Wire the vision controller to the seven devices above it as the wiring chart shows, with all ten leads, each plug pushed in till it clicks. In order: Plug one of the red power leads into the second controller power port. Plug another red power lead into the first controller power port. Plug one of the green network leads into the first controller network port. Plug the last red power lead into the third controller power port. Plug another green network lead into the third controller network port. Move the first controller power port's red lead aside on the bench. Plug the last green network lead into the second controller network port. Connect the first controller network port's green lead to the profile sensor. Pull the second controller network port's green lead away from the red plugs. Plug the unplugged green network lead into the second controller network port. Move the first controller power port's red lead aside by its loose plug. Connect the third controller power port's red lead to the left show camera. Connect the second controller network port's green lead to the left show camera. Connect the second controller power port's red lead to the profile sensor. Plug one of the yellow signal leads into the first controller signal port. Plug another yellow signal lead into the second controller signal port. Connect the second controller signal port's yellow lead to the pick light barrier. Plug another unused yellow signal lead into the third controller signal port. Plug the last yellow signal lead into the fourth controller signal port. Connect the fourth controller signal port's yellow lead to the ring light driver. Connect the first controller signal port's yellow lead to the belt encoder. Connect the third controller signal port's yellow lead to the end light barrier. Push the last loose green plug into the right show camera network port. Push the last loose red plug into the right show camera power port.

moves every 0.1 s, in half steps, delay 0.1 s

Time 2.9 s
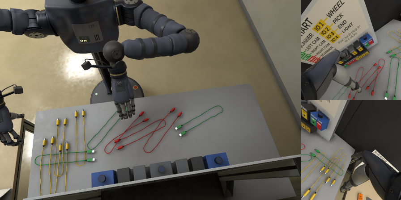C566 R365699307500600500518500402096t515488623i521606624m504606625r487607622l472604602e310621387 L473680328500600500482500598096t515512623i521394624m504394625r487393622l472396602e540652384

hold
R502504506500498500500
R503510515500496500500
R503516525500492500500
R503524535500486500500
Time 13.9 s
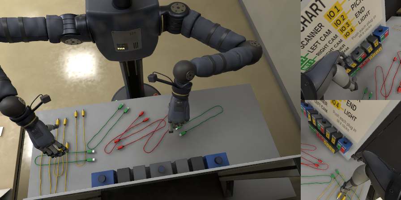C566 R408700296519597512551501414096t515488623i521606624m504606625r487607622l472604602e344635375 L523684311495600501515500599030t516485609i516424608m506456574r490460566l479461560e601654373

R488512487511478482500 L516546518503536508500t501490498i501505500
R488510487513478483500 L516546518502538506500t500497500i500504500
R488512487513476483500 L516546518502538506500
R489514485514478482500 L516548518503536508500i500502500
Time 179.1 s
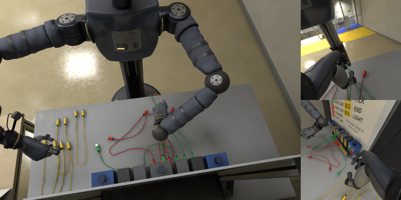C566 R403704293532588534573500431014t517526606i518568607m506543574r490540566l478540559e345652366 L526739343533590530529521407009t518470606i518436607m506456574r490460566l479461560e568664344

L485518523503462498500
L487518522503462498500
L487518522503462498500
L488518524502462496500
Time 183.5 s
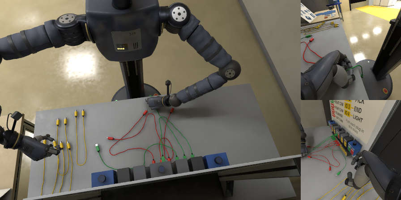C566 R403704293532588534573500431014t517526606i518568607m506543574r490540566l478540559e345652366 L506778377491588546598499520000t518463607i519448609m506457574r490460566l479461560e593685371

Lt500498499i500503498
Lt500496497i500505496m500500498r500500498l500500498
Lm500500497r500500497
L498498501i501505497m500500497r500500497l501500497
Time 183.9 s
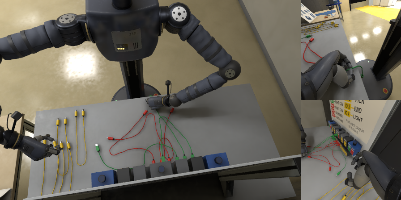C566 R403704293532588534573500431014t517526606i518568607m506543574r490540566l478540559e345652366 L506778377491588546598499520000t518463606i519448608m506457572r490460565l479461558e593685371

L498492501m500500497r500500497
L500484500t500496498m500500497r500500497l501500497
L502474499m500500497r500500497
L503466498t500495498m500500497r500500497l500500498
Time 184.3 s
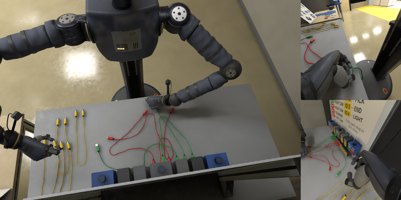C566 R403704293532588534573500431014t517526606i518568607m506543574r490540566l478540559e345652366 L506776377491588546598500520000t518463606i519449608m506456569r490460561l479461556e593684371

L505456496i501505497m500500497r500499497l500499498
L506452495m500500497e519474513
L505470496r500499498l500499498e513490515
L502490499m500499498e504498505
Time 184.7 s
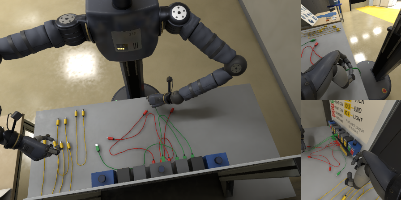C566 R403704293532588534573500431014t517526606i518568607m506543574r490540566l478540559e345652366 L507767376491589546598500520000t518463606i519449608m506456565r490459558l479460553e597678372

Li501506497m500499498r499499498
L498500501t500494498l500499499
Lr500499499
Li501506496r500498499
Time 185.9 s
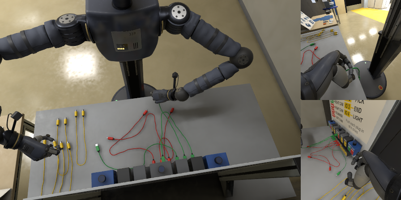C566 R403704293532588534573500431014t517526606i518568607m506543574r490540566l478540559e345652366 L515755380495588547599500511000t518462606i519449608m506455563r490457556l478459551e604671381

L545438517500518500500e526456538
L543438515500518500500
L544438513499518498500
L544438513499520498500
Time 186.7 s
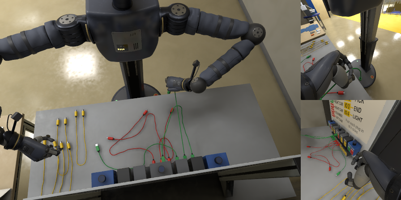C566 R403704292532588534573500431014t517526606i518568607m506543574r490540566l478540559e345652366 L535730382507590543598501483000t517463607i519450607m506455563r490457556l478459551e612658399

L562460500499534498500
L566468489497536500500
L566478479497538500500e500486490
L567484473499540498500e495488484
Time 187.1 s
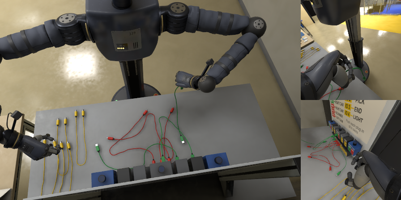C566 R403704294532588534573500431014t517526606i518568607m506543574r490540566l478540559e345652366 L550722382517591538591501458000t517462606i520451607m506456563r490457556l478459551e613655403

L568488468500540500500e496492478
L567490466500538500500i501507496e496492481
L566494464499538498500e495490476
L566496462499536498500e495492476
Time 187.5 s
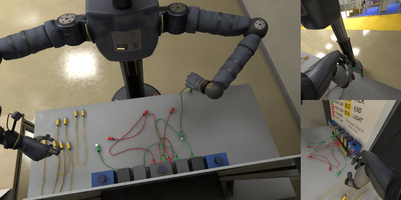C566 R403704293532588534573500431014t517526606i518568607m506543574r490540566l478540559e345652366 L565719375527591531575501433000t517462607i520451607m506455563r490457556l478459551e612653400

L565496457500534500500
L564498456500534497500i500507495
L563500454500534497500
L561502451499534498500
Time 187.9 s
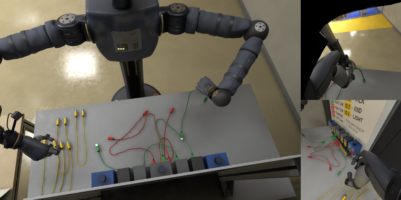C566 R403704293532588534573500431014t517526606i518568607m506543574r490540566l478540559e345652366 L579718365534591523555501416000t517462607i521451607m506455563r490457556l478459551e611652396

L559502449499534498500
L558502447500534497500
L553502444500534497500
L551502441500534497500e486492463
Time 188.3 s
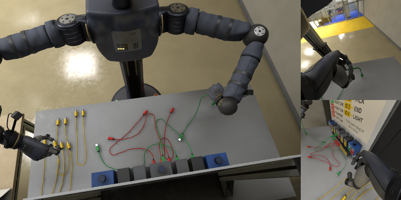C566 R403704293532588534573500431014t517526606i518568607m506543574r490540566l478540559e345652366 L592718354538591514533501405000t517462607i520451607m506455563r490457556l478459551e609651390

L550504439498532497500e483490460
L547504436498532497500
L543504434499534496500
L542504435499532496500
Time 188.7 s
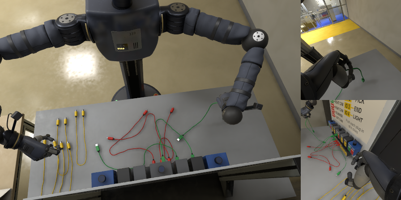C566 R403704293532588534573500431014t517526606i518568607m506543574r490540566l478540559e345652366 L604719339542591503506501400000t517462607i520451607m506455563r490457556l478459551e605650380

L538504437498530497500
L533504444498528497500
L526504454498522497500
L518502467499516498500
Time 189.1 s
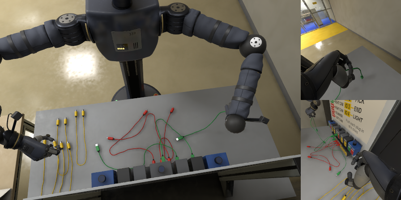C566 R403704293532588534573500431014t517526606i518568607m506543574r490540566l478540559e345652366 L611720326543590494486500401000t517462607i520451607m506455563r490457556l478459551e602650374

L508500484
hold
L500500500499502498500
hold
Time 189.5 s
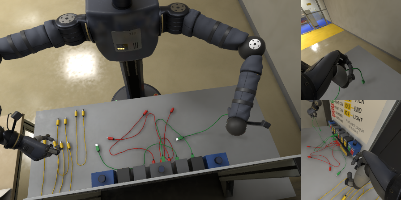C566 R403704293532588534573500431014t517526606i518568607m506543574r490540566l478540559e345652366 L613720324543590493483500401000t517462607i520451607m506455563r490457556l478459551e601650373

hold
hold
hold
L500500500
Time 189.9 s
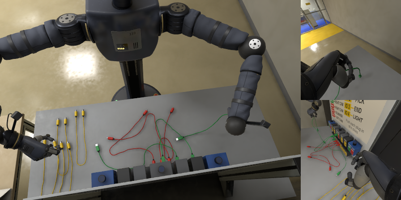C566 R403704293532588534573500431014t517526606i518568607m506543574r490540566l478540559e345652366 L613720324544590492482500402000t517462607i520451607m506455563r490457556l478459551e601650373

hold
hold
hold
hold
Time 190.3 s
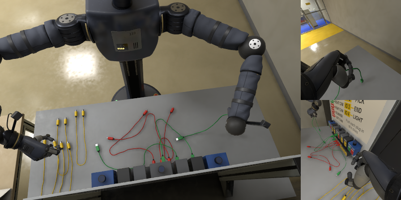C566 R403704293532588534573500431014t517526606i518568607m506543574r490540566l478540559e345652366 L613720324544590492482500402000t517462607i520451607m506455563r490457556l478459551e601650373

hold
hold
hold
hold
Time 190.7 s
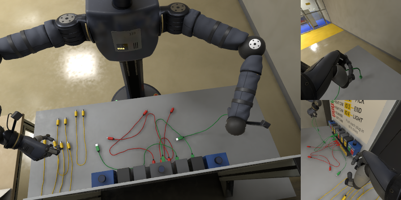C566 R403704293532588534573500431014t517526606i518568607m506543574r490540566l478540559e345652366 L613720324544590492482500402000t517462607i520451607m506455563r490457556l478459551e601650373

hold
hold
hold
hold
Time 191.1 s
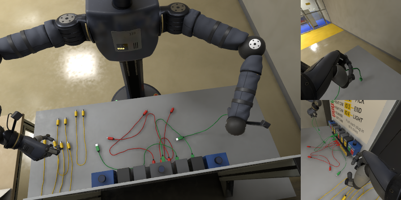C566 R403704293532588534573500431014t517526606i518568607m506543574r490540566l478540559e345652366 L613720324544590492482500402000t517462607i520451607m506455563r490457556l478459551e601650373

hold
hold
hold
hold
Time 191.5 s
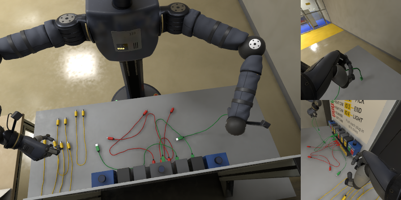C566 R403704293532588534573500431014t517526606i518568607m506543574r490540566l478540559e345652366 L613720324544590492482500402000t517462607i520451607m506455563r490457556l478459551e601650373

hold
hold
hold
hold
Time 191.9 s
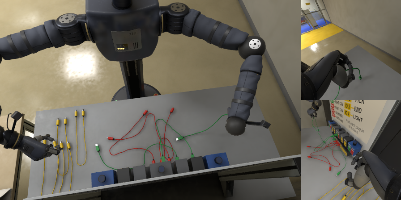C566 R403704293532588534573500431014t517526606i518568607m506543574r490540566l478540559e345652366 L613720324544590492482500402000t517462607i520451607m506455563r490457556l478459551e601650373

hold
hold
hold
hold
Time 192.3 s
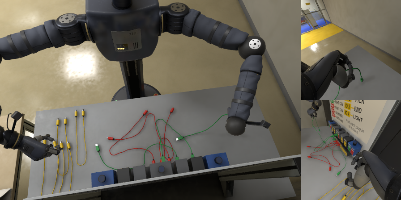C566 R403704293532588534573500431014t517526606i518568607m506543574r490540566l478540559e345652366 L613720324544590492482500402000t517462607i520451607m506455563r490457556l478459551e601650373

hold
hold
hold
hold
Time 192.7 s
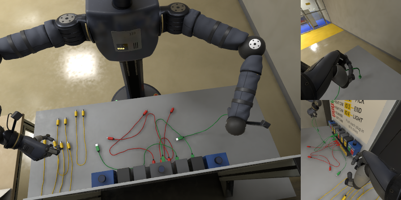C566 R403704293532588534573500431014t517526606i518568607m506543574r490540566l478540559e345652366 L613720324544590492482500402000t517462607i520451607m506455563r490457556l478459551e601650373

hold
hold
hold
hold
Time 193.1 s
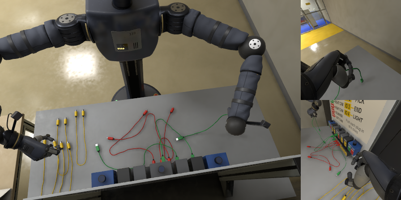C566 R403704293532588534573500431014t517526606i518568607m506543574r490540566l478540559e345652366 L613720324544590492482500402000t517462607i520451607m506455563r490457556l478459551e601650373

hold
hold
hold
hold
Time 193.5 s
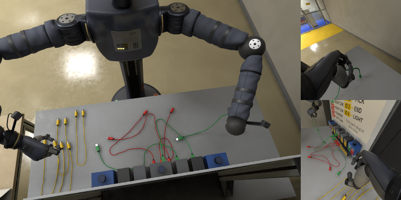C566 R403704293532588534573500431014t517526606i518568607m506543574r490540566l478540559e345652366 L613720324544590492482500402000t517462607i520451607m506455563r490457556l478459551e601650373

hold
hold
hold
hold
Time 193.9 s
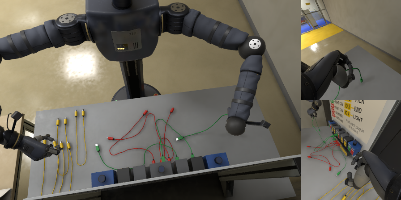C566 R403704293532588534573500431014t517526606i518568607m506543574r490540566l478540559e345652366 L613720324544590492482500402000t517462607i520451607m506455563r490457556l478459551e601650373

hold
hold
hold
hold
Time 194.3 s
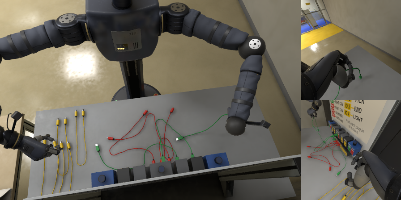C566 R403704293532588534573500431014t517526606i518568607m506543574r490540566l478540559e345652366 L613720324544590492482500402000t517462607i520451607m506455563r490457556l478459551e601650373

hold
hold
hold
hold
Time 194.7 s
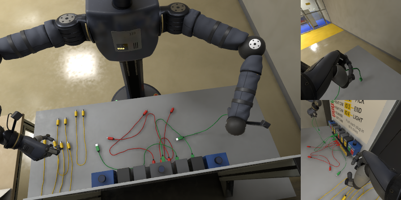C566 R403704293532588534573500431014t517526606i518568607m506543574r490540566l478540559e345652366 L613720324544590492482500402000t517462607i520451607m506455563r490457556l478459551e601650373

hold
hold
hold
hold
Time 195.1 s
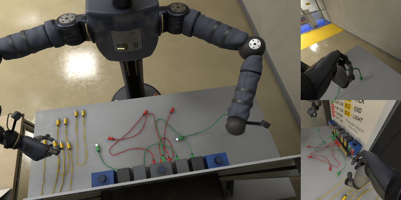C566 R403704293532588534573500431014t517526606i518568607m506543574r490540566l478540559e345652366 L613720324544590492482500402000t517462607i520451607m506455563r490457556l478459551e601650373

hold
hold
hold
hold
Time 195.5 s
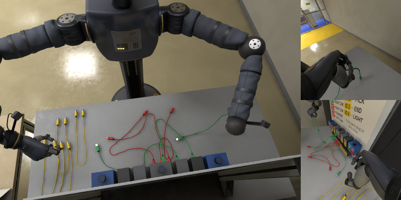C566 R403704293532588534573500431014t517526606i518568607m506543574r490540566l478540559e345652366 L613720324544590492482500402000t517462607i520451607m506455563r490457556l478459551e601650373

hold
hold
hold
hold
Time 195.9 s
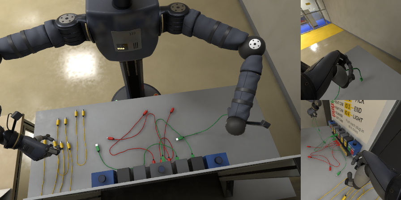C566 R403704293532588534573500431014t517526606i518568607m506543574r490540566l478540559e345652366 L613720324544590492482500402000t517462607i520451607m506455563r490457556l478459551e601650373

hold
hold
hold
hold
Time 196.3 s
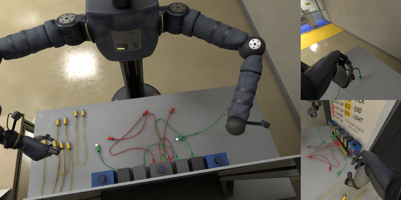C566 R403704293532588534573500431014t517526606i518568607m506543574r490540566l478540559e345652366 L613720324544590492482500402000t517462607i520451607m506455563r490457556l478459551e601650373

hold
hold
hold
hold
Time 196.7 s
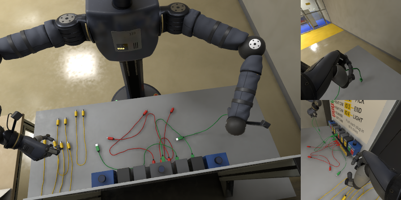C566 R403704293532588534573500431014t517526606i518568607m506543574r490540566l478540559e345652366 L613720324544590492482500402000t517462607i520451607m506455563r490457556l478459551e601650373

hold
hold
hold
hold
